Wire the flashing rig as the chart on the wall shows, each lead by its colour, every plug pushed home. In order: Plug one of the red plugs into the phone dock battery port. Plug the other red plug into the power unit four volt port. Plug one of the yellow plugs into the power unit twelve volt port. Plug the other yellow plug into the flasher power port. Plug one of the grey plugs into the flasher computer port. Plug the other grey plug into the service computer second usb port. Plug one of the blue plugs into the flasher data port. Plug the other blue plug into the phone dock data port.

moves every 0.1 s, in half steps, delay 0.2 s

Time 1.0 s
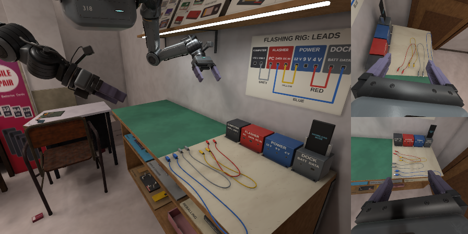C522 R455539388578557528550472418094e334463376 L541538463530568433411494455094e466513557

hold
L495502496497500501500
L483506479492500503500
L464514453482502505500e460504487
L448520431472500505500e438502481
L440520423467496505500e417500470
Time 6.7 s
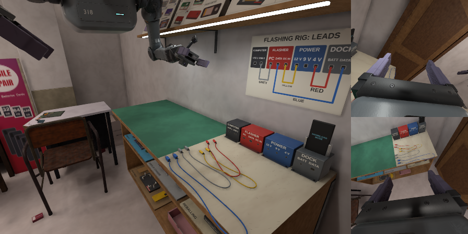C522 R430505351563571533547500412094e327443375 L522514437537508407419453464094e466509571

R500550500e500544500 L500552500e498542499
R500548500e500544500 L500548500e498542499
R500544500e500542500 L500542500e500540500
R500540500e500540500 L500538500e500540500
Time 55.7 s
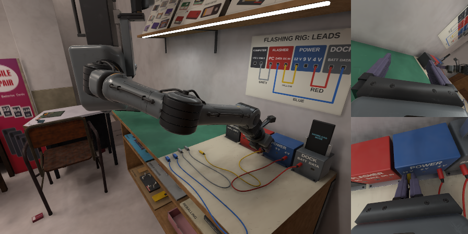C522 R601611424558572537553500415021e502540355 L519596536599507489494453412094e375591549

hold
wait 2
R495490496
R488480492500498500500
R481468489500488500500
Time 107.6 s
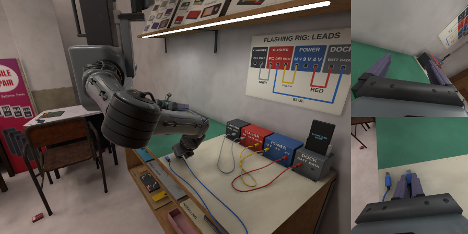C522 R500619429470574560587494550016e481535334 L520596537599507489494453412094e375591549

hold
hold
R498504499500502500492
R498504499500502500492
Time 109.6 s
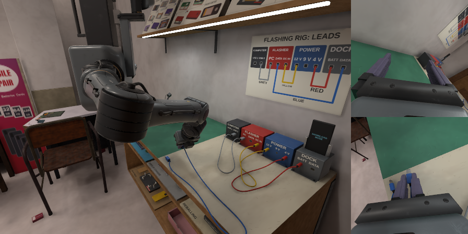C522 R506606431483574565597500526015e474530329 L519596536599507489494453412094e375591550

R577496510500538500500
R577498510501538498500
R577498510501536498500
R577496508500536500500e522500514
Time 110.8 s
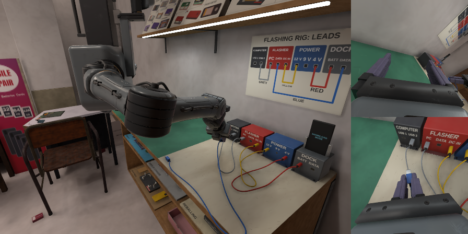C522 R556603436537574556583500445015e489533339 L520596536599507489494453412094e375591549

R574500507501536498500
R567512506499532497500e539502541
R556526507498528499500e536508542
R538532508500520500500e525516533
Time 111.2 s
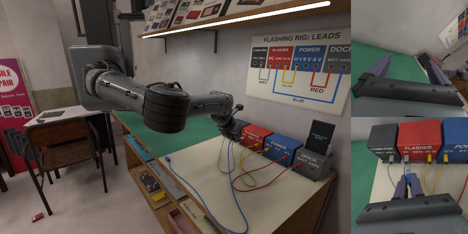C522 R575604438552574542563500422015e497534348 L520596536599507489494453412094e375591549

R521534507500510500500
R513524506500504500500
R510514507500502500500
R510506507
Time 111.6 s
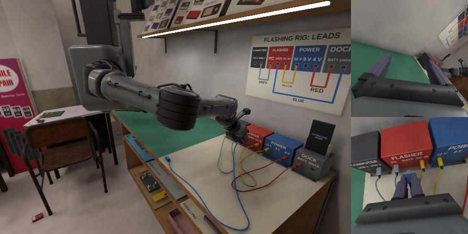C522 R581610439556574537555500416015e501537353 L519596537599507489494453412094e375591549

R508502506
R505500502
R504500502
hold
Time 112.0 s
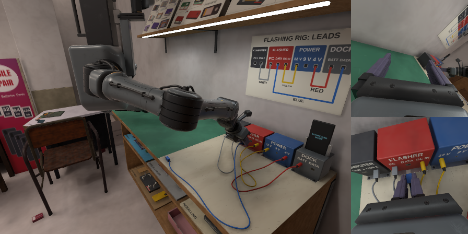C522 R583611440556574537554500416015e502538355 L519596537599507489494453412094e375591549

R501500503
R502500501
hold
hold
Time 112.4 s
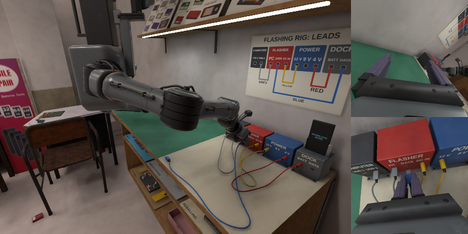C522 R583611441556574537554500416015e503538355 L519596537599507489494453412094e375591549

R505500502
R510500507500502500500
R514500508
R514500508
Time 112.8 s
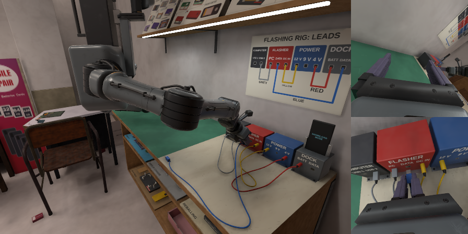C522 R584611441556574536554500416015e503538357 L519596536599507489494453412094e375591549

R512500508
R512498508
R514496508
R517494512
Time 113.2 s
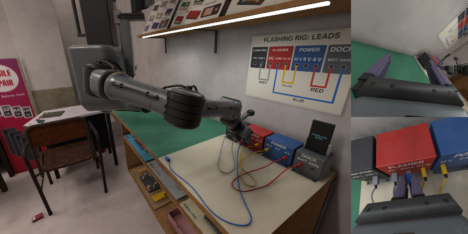C522 R587611443556574536554500416015e505538359 L519597536599507489494452412094e375591549

R518492513
R520490513
R524490515
R528488517
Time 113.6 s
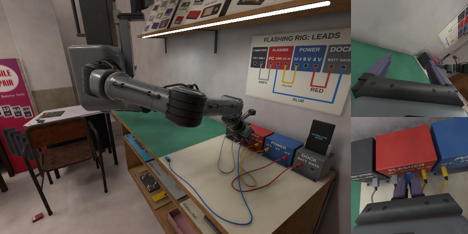C522 R588611443555576535554500416015e506538361 L519597536599507489494452412094e375591549

R522488514
hold
hold
R520488513
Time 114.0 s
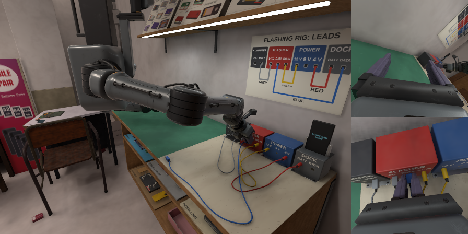C522 R588611444555576535554500416015e507538362 L519597536599507489494452412094e375591549

R516492509
R506496505
R501498503
R498500499
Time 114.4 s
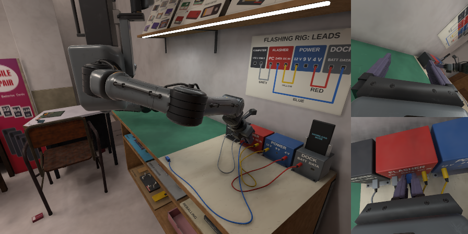C522 R588611444556575535554500416015e506538361 L519597536599507489494452412094e375591549

R496500498
R495502498
hold
hold
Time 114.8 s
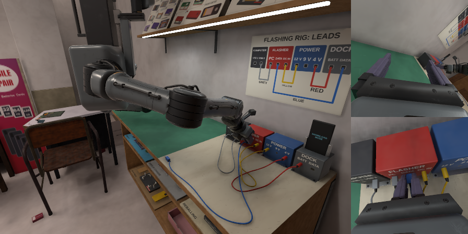C522 R588611444557574536553500415015e506539360 L520596537599507489494453412094e375591549

R498500499
R500500500500500500510
hold
R500500500
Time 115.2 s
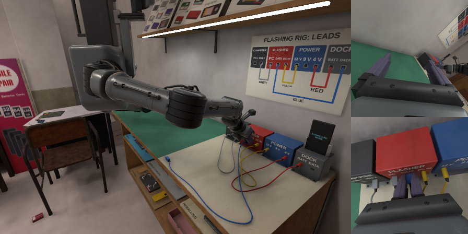C522 R588611444557574536553500415015e505539360 L519596536599507489494453412094e375591549

hold
hold
hold
hold
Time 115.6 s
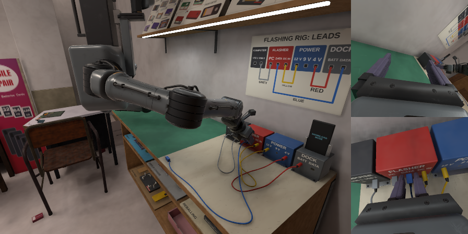C522 R588611444557574536553500415025e505539360 L519596536599507489494453412094e375591549

hold
R495490496
R488480492500498500500
R479466488500488500500
R471458487499476502500
R463460486499468502500
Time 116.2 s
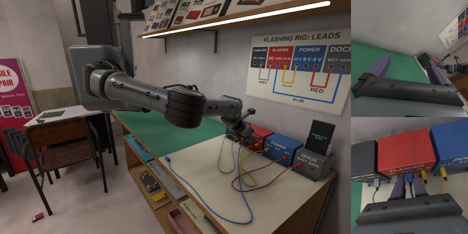C522 R586608443556574537555500417025e504537357 L519596537599507489494453412094e375591549

R452472485500464500500
R435486480500462500500
R420496478500462500497
R413504474500464500500
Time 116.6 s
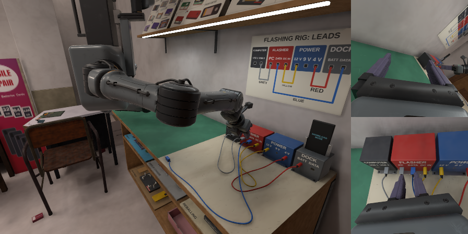C522 R577601439545574550574500433025e497533347 L520596537599507489494453412094e375591550

R409506473501464503500e452490455
R407506474501462503500e453488459
R407506472500462500500
R406508471500462500500
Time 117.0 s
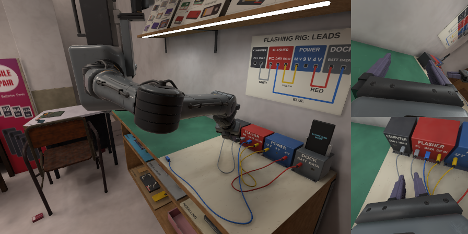C522 R557601434530574560590500456025e486531337 L519597537599507489494453412094e375591550

R406508471499462502496
R406506471499462502500
R406506471499462502500
R406508471499462502500
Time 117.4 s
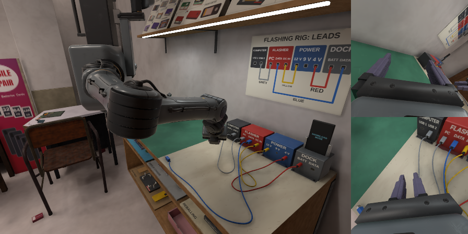C522 R537602427512574566599500483021e475530330 L519597536599507489494453412094e375590549

R406506469502462501500
R407506467502462501500
R407508467499462502497
R410508471497464501500
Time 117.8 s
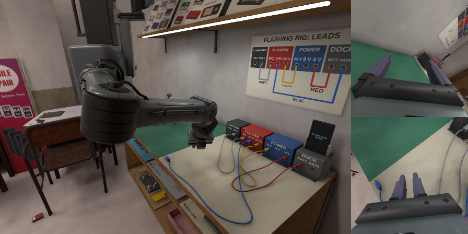C522 R516603421493574567599499512021e466529325 L519596537599507489494453412094e375591549

R420510473499466502500
R442516478499470502500
R463522486499476502500
R481522494499484502500
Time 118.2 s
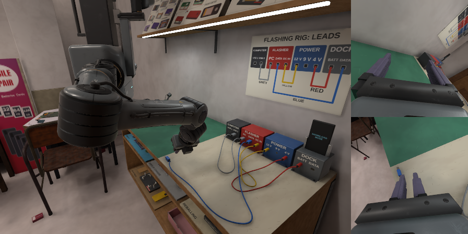C522 R497605414475574562593500537018e461529324 L519596536599507489494453412094e375591549

R491518496500490500500
R495514498498494499500
R498510499498496499500
R500506500500496500500
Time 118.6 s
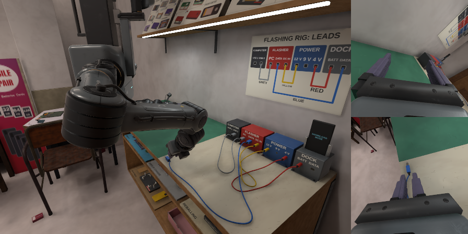C522 R493609413468574559588500547018e463530324 L520596537599507489494453412094e375591549

R501504498
R500504500e504494500
hold
hold
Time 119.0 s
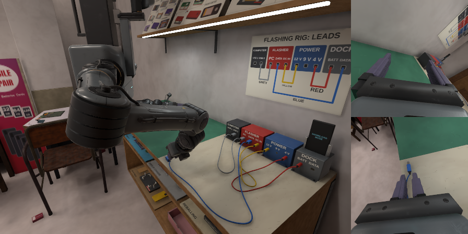C522 R493611413467574558587500549018e465530325 L520596537599507489494453412094e375591549

hold
hold
R494502504499500502500
R487504510498500504500
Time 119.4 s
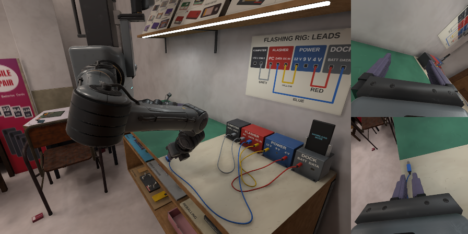C522 R493611413467574558587500549018e465530325 L519596537599507489494453412094e375591550

R474508519497500507500
R464510528493500510500
R464512528493500510500
R468514523497500507500
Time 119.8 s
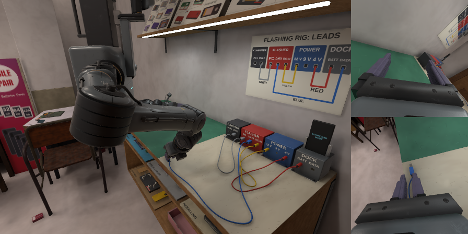C522 R487613418462574555587507549018e467531326 L519596536599507489494453412094e375591550

R481516513498500504500
R494516504499500502500
R500510500
hold
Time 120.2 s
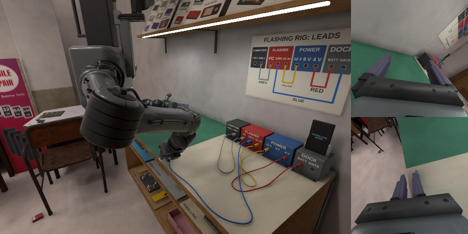C522 R483616420460574555586510549018e470532327 L519596536599507489494453412094e375591550

R502504501
R504504502
R506502505
R510500507499500497500
R512502508505500489500
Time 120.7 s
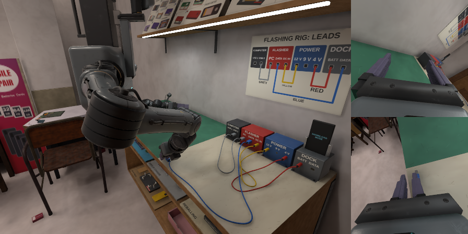C522 R483616420460573555586510549018e471532328 L519597536599507489494452412094e375591550

R514504508511500481500
R514510508513500475500
R512514508514502473500
R506516505515502472500
